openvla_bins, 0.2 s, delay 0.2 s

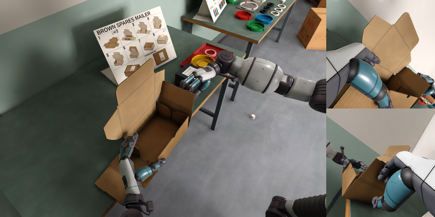R 106 -53 943, -58 79 19, -53 -20 -82, 50, tips 21 23 153, 30 93 154, 6 93 154. L -55 152 793, 53 -53 67, 78 61 -13, 119, tips 21 11 151, 30 -128 154, 6 -130 154. Base. Camera 1540, 0 -68 -74

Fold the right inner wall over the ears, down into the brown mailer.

109 134 122 129 123 121 125 128 126 128 128 131 128 128 130 128 128 128 128 128 128 128 224 128 128 128 128 128 128 128 128 128 128 128 128
